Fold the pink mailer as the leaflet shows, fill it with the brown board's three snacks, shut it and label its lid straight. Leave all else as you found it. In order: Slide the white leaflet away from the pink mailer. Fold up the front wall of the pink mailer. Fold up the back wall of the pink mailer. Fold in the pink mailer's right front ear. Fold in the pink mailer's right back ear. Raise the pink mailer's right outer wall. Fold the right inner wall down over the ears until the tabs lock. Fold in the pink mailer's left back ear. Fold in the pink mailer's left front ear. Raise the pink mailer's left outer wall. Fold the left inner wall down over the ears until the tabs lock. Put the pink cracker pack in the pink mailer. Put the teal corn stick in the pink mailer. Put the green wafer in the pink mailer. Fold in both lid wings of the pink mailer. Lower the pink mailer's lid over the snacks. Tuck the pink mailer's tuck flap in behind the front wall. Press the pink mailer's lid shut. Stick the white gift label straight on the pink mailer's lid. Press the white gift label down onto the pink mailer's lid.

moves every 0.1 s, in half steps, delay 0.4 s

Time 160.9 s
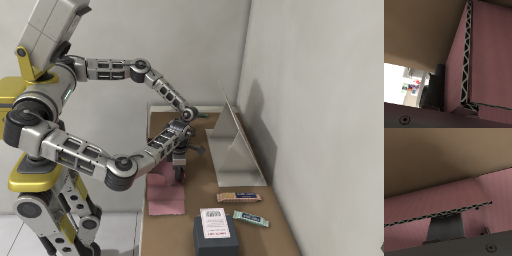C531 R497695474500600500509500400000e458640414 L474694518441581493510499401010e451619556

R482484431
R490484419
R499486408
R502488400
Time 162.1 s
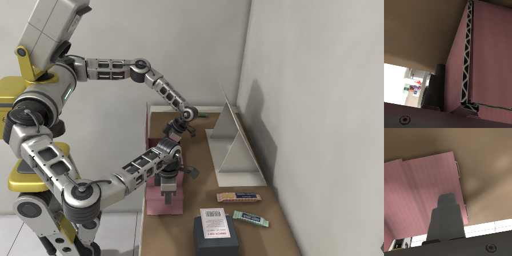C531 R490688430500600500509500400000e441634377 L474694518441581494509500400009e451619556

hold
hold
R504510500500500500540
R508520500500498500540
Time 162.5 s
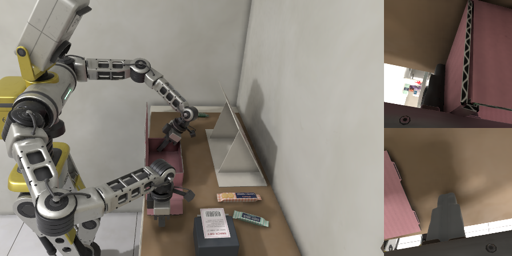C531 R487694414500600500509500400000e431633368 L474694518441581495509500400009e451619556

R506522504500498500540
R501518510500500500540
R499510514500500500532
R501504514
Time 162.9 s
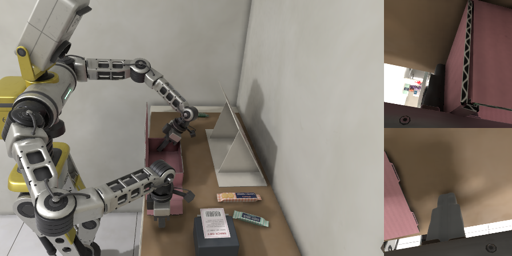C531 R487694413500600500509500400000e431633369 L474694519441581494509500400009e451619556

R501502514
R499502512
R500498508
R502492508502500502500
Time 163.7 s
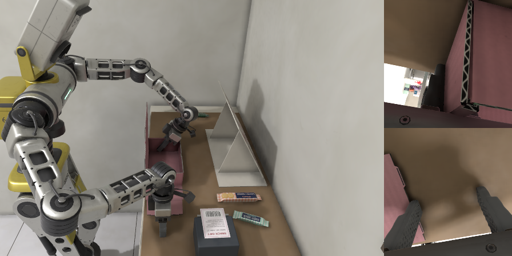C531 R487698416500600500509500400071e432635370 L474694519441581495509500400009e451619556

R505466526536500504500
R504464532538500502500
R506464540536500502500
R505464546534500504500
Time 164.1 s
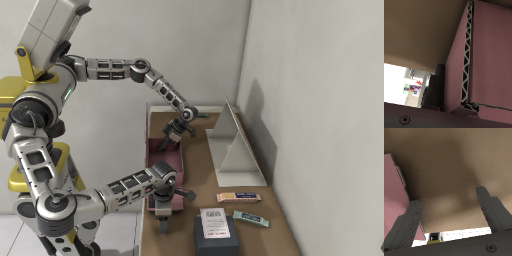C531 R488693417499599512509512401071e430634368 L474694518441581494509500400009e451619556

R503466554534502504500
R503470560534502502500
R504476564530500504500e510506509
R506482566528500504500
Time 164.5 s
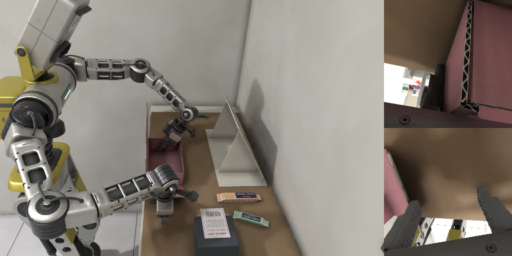C531 R488685423496593537509537408072e428633367 L474694518441581494510500400009e451619556

R502486570526498505500
R496492568522496507500
R494498568518492509500
R494506566513490511500
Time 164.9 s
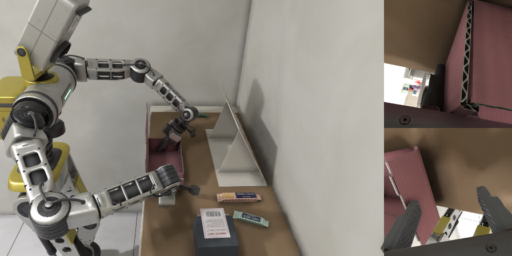C531 R489679435494581558508559419072e429635368 L474694518441581494509500400009e451619556

R497512558511490511500
R497516548507490510500
R498520536502492508500
R499522526496494506500
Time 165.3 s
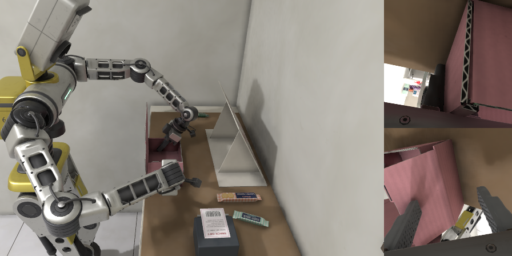C531 R488676450488569571507572431072e434639373 L474694518441581494509500400009e451619556

R499516512496496504500
hold
hold
R502504500498500500468
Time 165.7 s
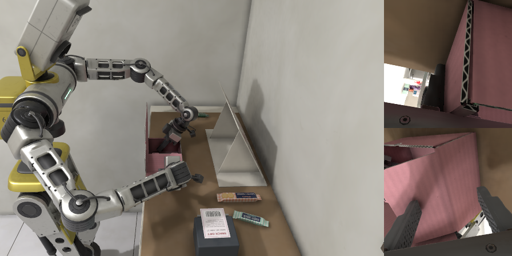C531 R487679461478564574506577436072e439644381 L474694518441581494509500400009e451619556

hold
hold
hold
R502508498496500500500
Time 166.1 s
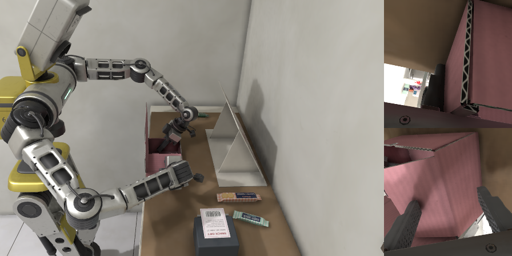C531 R487681463476564573506576435073e441645383 L474694518442581494509500400010e451619556

R502506504488498501500
R499506512480496505500
R499504516478494505500
R499504518476494505500e531478528
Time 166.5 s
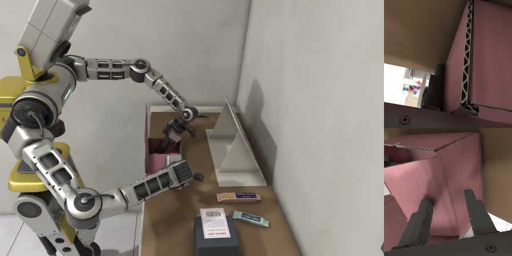C531 R487680463476564573506576436041e441645383 L474694518442581494509500400010e451619556

R497508514467492508500
R496510508459490512500
R494512506457490512500
R492512506457492512500
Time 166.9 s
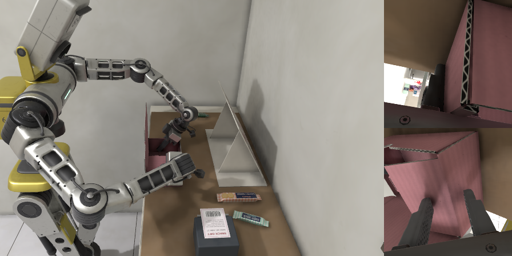C531 R487681465472571565507569428040e444643386 L474694518441581495509500400010e451619556

R488514503459492514500
R484516503463494516500
R482518501467494518500
R482518501467494518500
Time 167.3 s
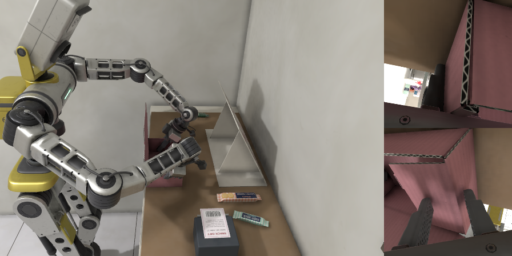C531 R486682466463583542508548412041e453637396 L474694519441581495509500400010e451619556

R484518499471496516500
R484518499477498515500
R484518499479500515500e508494536
R486518497481500515500e508488535
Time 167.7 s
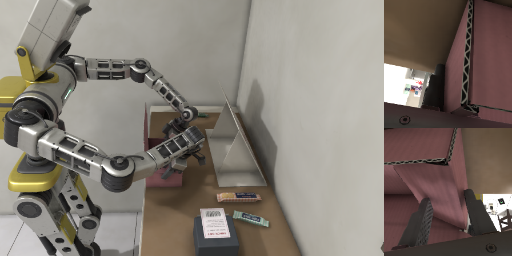C531 R483684467452586516509522403041e458634408 L474694519441581495508500400010e451619556

R492512498489500509497
R496506498496500504500
hold
hold
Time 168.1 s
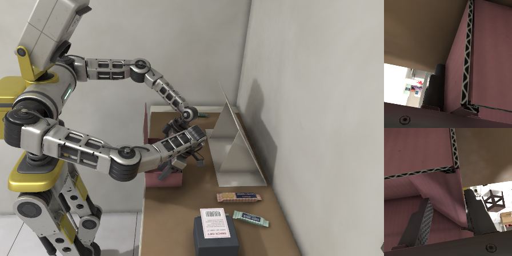C531 R480687467442581498510505401041e460634418 L474694519441581495508500400009e451619556

hold
hold
R498512492500500500490
R499522486500500500490
R499524484498500500488
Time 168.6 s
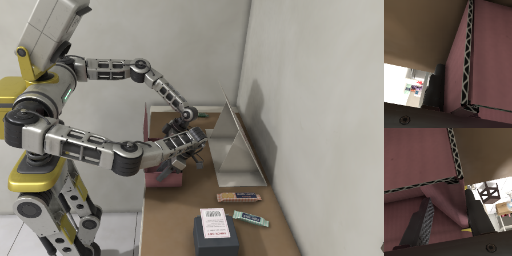C531 R479688467439579494509500400039e461633421 L474694519441581495508500400009e451619556

R501520490
R502512494
hold
hold
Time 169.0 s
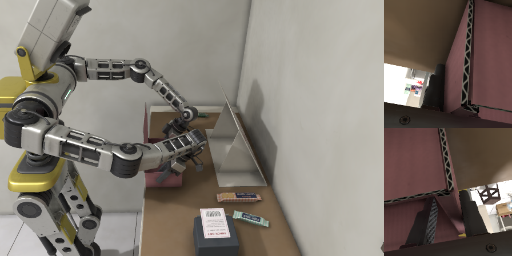C531 R478690465439579495509500400027e461634419 L474694519441581495508500400009e451619556

hold
R503506488498500500482
R503504484
R503500482
R503498484
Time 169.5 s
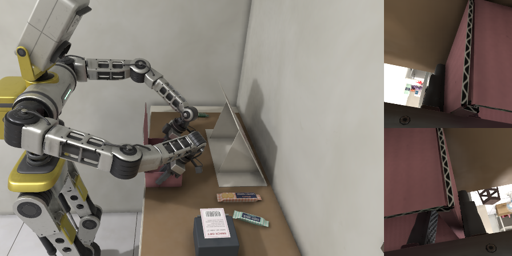C531 R478691465439579495510501400027e460635419 L474694519441581495508500400009e451619556

R503496488
R502496492
R502496494
hold
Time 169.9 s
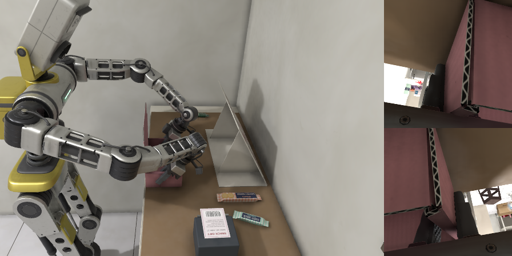C531 R478691463438579496509502400014e460635418 L474694519441581495508500400009e451619556

hold
hold
R500502504498500500515
R499504510
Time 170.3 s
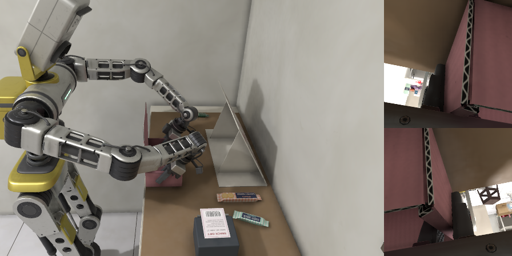C531 R479690463439579495509501400011e460634417 L474694519441581495508500400009e451619556

R501508510
R502512502
hold
R502504498
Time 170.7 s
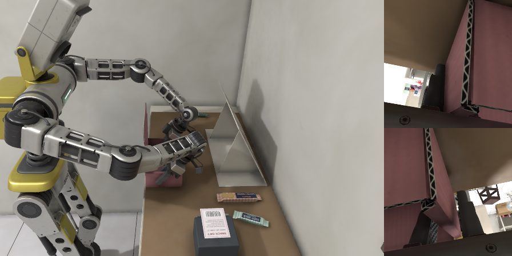C531 R478690463439579494509500400026e460634418 L474694519441581495508500400009e451619556

hold
hold
R502500496500500500483
R503498490
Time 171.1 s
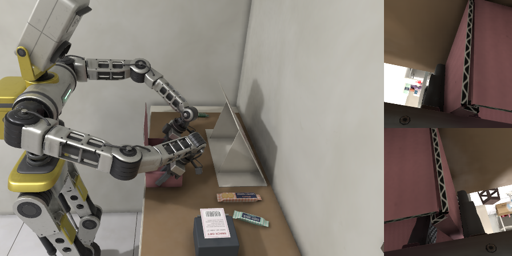C531 R478692464439579494509500400026e460635419 L474694519441581495508500400009e451619556

R502496496
R502492496
R502488494
R502488494
R502492496
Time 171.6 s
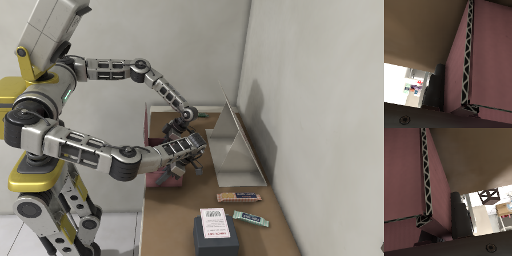C531 R478692463439579494509500400009e460635418 L474694519441581495508500400009e451619556

hold
hold
R502508496
R502518496
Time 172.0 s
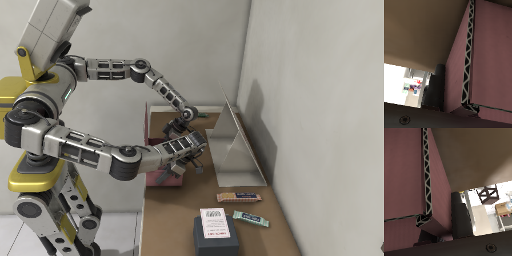C531 R478690463439579494509499400010e460634417 L474694518441580494509498400010e451619556

R502524498
R502524498
R500528498
R500532498e500508508
R498532498
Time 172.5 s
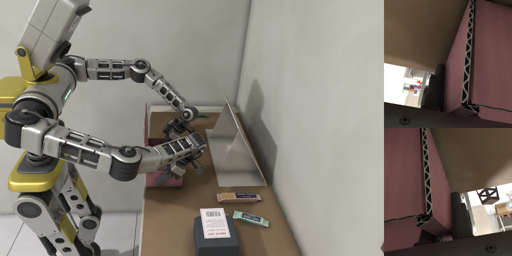C531 R479692462439579494509500400009e460635418 L474694518441581494509499400009e451619556

R498536498
R496536498500500508500
R496536498
R494536498
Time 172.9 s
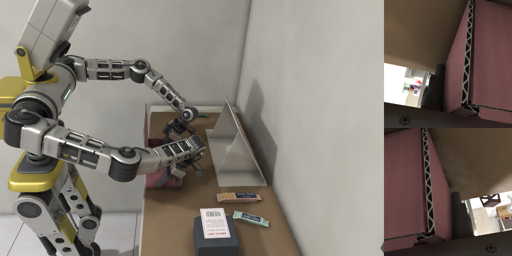C531 R479694462440580495509500400010e460635418 L474694518441581495509500400009e451619555

hold
hold
R492534498497500514512 L496524504500500506513
R492530498 L496534502
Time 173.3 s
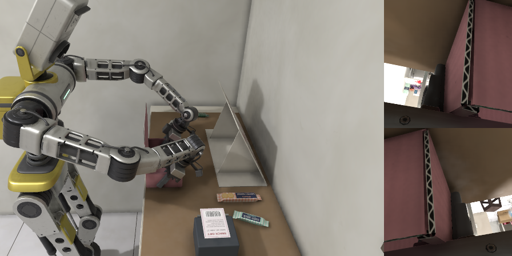C531 R479695462443582495509500400010e460635417 L474694518441580495509500400009e452619555

R492516498 L496522504
R494498498 L496502506
R506482498 L506484506
R522466501 L522470507
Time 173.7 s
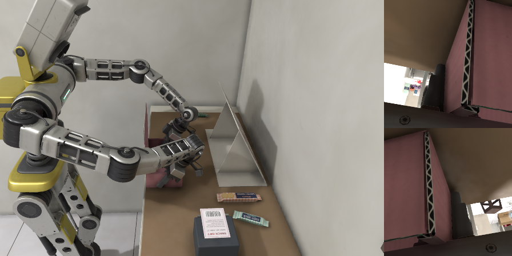C531 R480695462445583495509500400020e460635417 L474694518441581494509499400020e452620555

R534452504500500508500 L536454504
R538440504 L540440502500500502500
R528420504500500494500e510444507 L534418502499502490500
R514402501501500484500e508418466 L524398503497504478500
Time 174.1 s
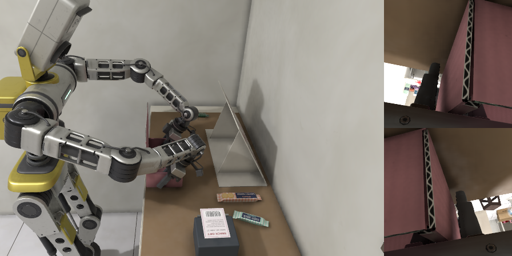C531 R480693462442581494509500400022e460635418 L475693519441580495508500400022e451619556

R506396496503500478500 L524388505496504468500
R506396492503500476500 L530390504496504462500
R513398485503500476500e490410459 L542392508496506458500e470414532
R518406473501500478500e484412463 L549398517496508460500
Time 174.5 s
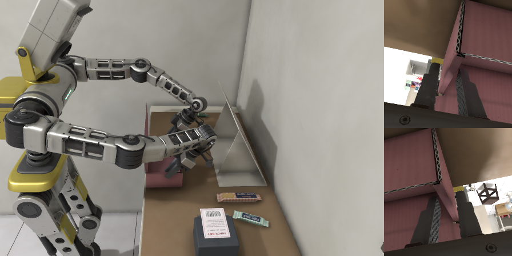C531 R488680463441580495509500400022e462627423 L483680519442581494508499400022e452614552

R523440447501500478500e481450449 L564420534496508462500
R528486425501500478500e480484435 L579452550498506462500
R524536425501500478500 L580500569500506464500
R514576435501500480500 L566544580502506466500
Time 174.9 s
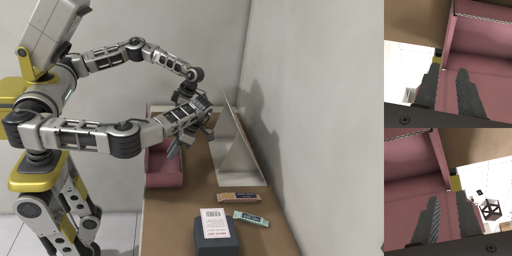C531 R490657461456590496510501400022e462609413 L490655521466594493503494400022e447594561

R507596448501500482500 L549570587502508470500
R500602458501500482500 L535578586504508470500
R492604465501500484500 L521582587504506472500
R485596473501500488500 L511578589501508474500
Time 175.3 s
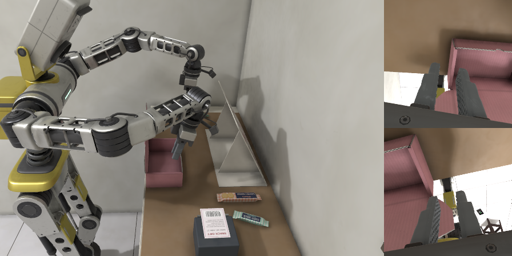C531 R495652447472596497509500400022e457603400 L505644531494600493496493400022e443589565

R489560485 L503576590501508476500
L497574590501506476500e455530560
L489570592501504482500
L483562587501504488500
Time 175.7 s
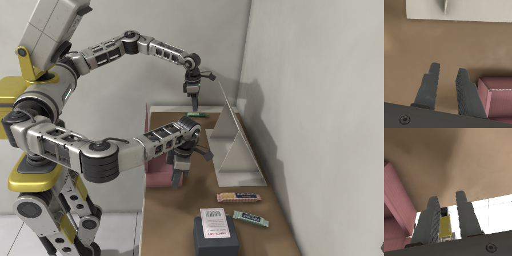C531 R495674438485599498509499400022e452613388 L514660550516599495489496401022e438596579

L489538555
hold
L502500500
R500502500
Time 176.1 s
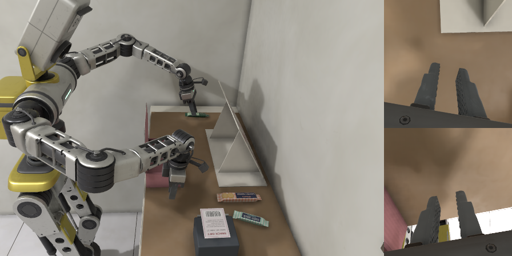C531 R493682436488599498509499400022e450616385 L513677570532595494484499401022e429603592

hold
hold
hold
R498500500
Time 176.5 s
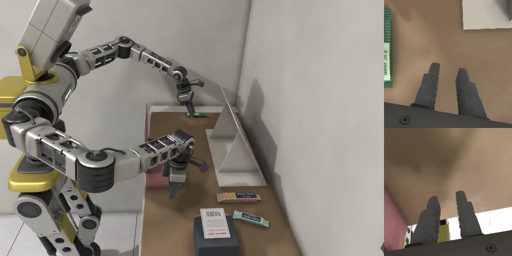C531 R493681436487599498509499400022e450616386 L512681577534594494483500402022e426606595

hold
hold
hold
B500500504
B500500516
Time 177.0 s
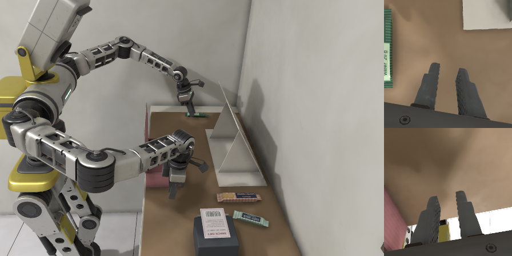C531 R493682436487599498509499400022e450616386 L512682577534594494483500402022e427606595

R500500500 B500500528
R500500502 L498500504 B500500529
L498500502 B500500517
L500500496 B507500509
B522500513
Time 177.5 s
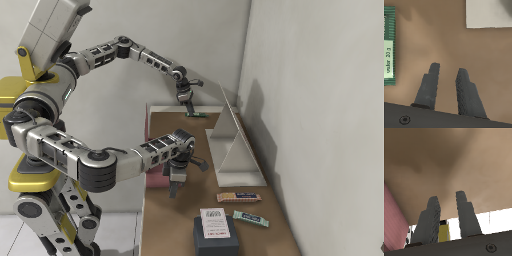C531 R494682438487599498511499401022e452616387 L510681579534594495485500401022e424606596

B536501523
L506506506 B541501528
B536501524
L496498500 B522500515
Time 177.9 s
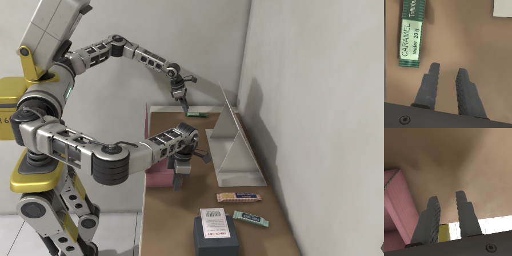C531 R497681446488599497517499402022e459616392 L504681588535594497491500400022e418606599

L496498496
hold
L498496498
hold
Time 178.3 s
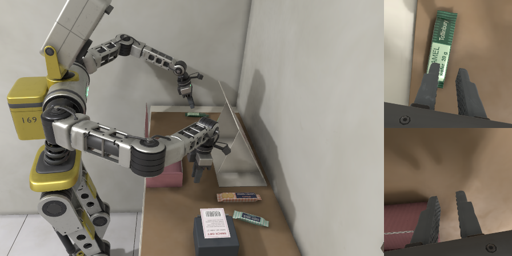C531 R515682459488599496525499403022e481616402 L512682601534594499498500400022e425606605

hold
hold
hold
R541494488506506472537 L504512502500498500533
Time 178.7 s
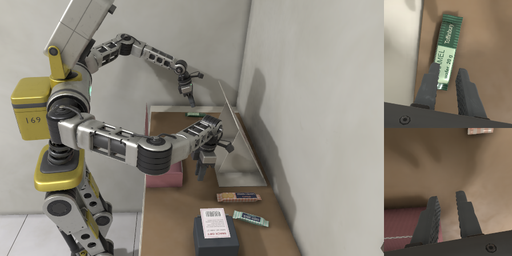C531 R517681460488599496525499403022e483616403 L512681602534594500499500400022e426606606

R582488474509514444500 L508522504
R602494468509516442500 L506516502
R606506470509516452500
R606520476508514468500
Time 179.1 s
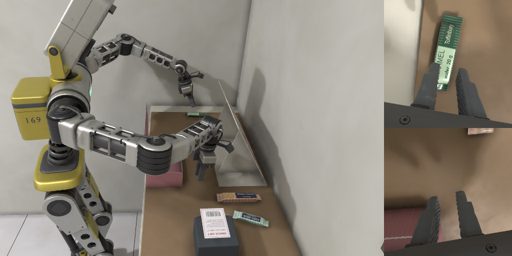C531 R517682460488599496525499403022e483616403 L513681602534594500499500400022e426606606

R595526481507512482500e513512523
R559518491504508492500e511506521
R520504497
hold
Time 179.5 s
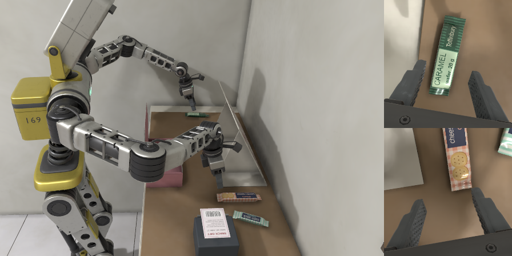C531 R537681454526597501514498401059e479616396 L514684603534594500500500400055e427608605

hold
R510526499 L508524502
R518548497 L514546503
R518550499 L516550501
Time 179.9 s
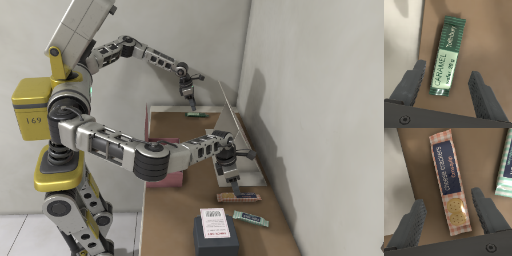C531 R550684451534594503508500400059e481618400 L514684603534594500500500400055e427608605

R514538501 L514538501
R510526501 L510526501
R506516500 L506518500
R502508500 L502510500
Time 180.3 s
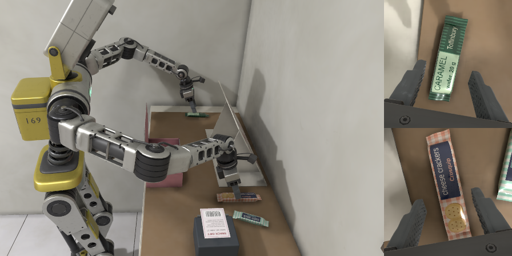C531 R552690451534594503508500400059e482621402 L515689603534594500500500400055e429611604

hold
hold
hold
hold
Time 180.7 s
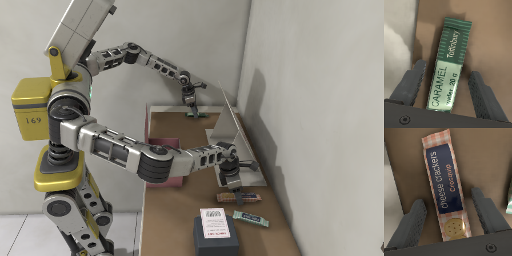C531 R555696451534594503508500400059e483624404 L518696603534594500500500400055e433615602

hold
L500498500
R500498500
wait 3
R500500500500500500460 L500500500500500500463
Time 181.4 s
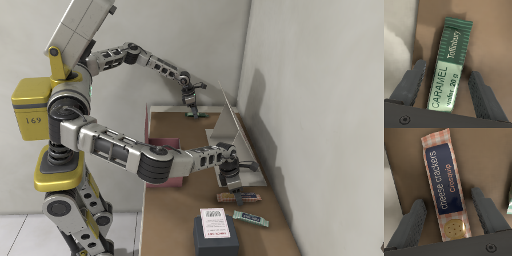C531 R554696451534594503508500400059e483624404 L518696603534594500500500400055e433615602

R500500500500500500460
R500500500500500500460
R500500500500500500488 L500500500500500500497
hold
R500500500500500500497
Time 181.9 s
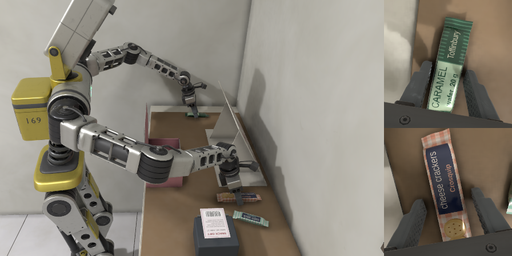C531 R554696451534594503508500400045e483624404 L518696603534594500500500400027e433615602

hold
hold
hold
L500500500500500500503
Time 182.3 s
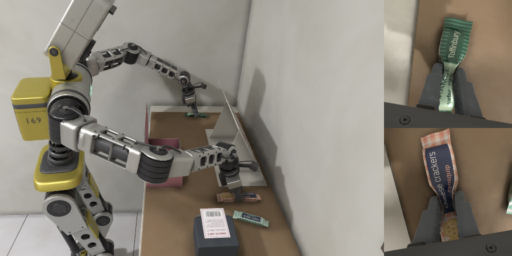C531 R554696451534594503508500400016e483624404 L518696603534594500500500400016e433615602

R500496498 L500494500
R500486498500500500503 L500486500
R500468500 L500468500500500500497
R500448502500500500497 L500448500
R500450500 L500450500
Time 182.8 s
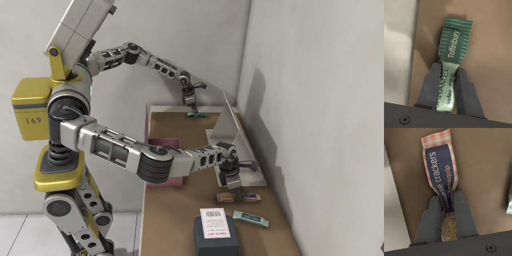C531 R554696451534594503508500400016e483624404 L518696603534594500500500400019e433615602

R500476500 L500474500
hold
hold
hold
